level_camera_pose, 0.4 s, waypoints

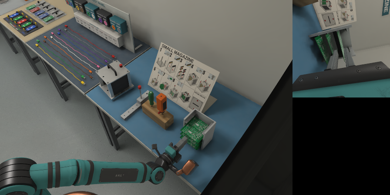R 104 1029 584, 70 0 71, 0 -100 0, 20. Base. Camera 1142, -6 76 65, 100 8 0
R526757396570500571500400500020 B500500500

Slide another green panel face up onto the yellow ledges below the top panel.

R532757402
